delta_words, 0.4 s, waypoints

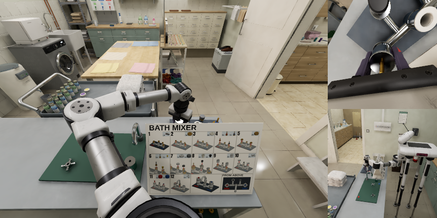R 85 526 470, 4 100 6, 83 0 -56, 47. Base. Camera 1462, 0 66 75, 100 0 0

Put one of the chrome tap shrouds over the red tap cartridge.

R right 0 tipaway 0 open 13 B500500500
